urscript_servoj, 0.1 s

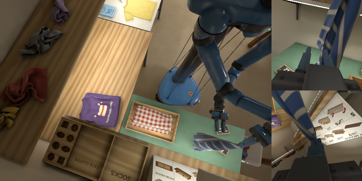R joints -38 52 79 -77 -109 -103, 641 -39 600, 49 -79 -37, 86 35 38, 3. L joints -35 -6 102 -73 -32 73, 565 17 313, 100 -7 -7, -7 -100 0, 32. Torso joints 834. Base. Camera 587 -571 1398, -27 0 -96, -2 100 0
servoj([-0.6626, 0.9090, 1.3742, -1.3396, -1.8948, -1.8045]) # right
rq_move(247) # right
servoj([-0.6095, -0.1008, 1.7738, -1.2735, -0.5651, 1.2678]) # left
rq_move(168) # left
set_torso([0.834])
set_base([0.000, 0.000, 0.0000])

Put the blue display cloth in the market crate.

servoj([-0.6617, 0.9096, 1.3723, -1.3389, -1.8943, -1.8034]) # right
rq_move(241) # right
servoj([-0.5933, -0.0620, 1.7290, -1.2831, -0.5495, 1.2337]) # left
